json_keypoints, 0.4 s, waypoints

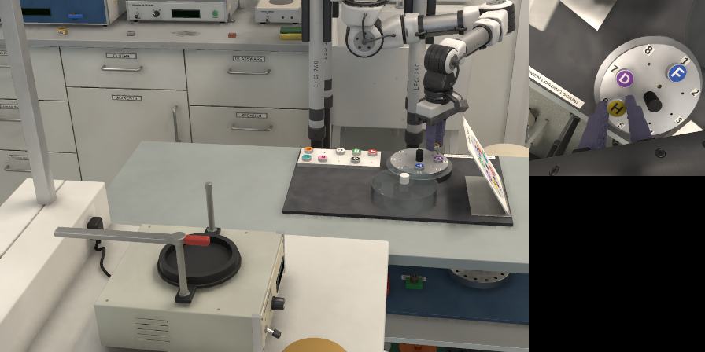R 583 198 73, -1 0 -100, 78 -62 -1, 23. Camera 2354 97 909, -87 -17 -47, -17 98 -4
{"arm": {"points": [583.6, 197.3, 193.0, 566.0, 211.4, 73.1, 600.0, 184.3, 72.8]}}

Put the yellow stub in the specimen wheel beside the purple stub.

{"arm": {"points": [580.6, 194.3, 183.2, 572.2, 201.1, 63.2, 587.8, 188.7, 63.1]}}
